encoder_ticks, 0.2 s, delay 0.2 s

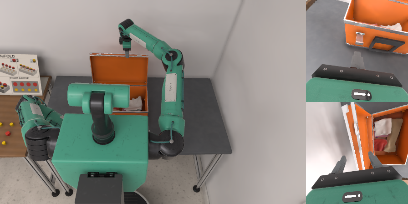R joints 108 7 -109 53 -76 77 -47, 794 -43 420, 24 0 -97, -97 -2 -24, 72. L joints 64 33 -123 134 -6 -101 118, 405 130 120, 78 2 -63, 3 -100 0, 0. Torso joints 816. Base. Camera -373 -113 1329, 64 -7 -77, -2 -100 8
3273,2130,807,2653,1187,2924,1509,72,2777,2421,645,3575,1983,902,3387,0,816,0,0,2048

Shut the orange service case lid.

3253,2124,802,2640,1179,2909,1505,72,2784,2417,637,3574,1988,901,3395,0,817,0,0,2048
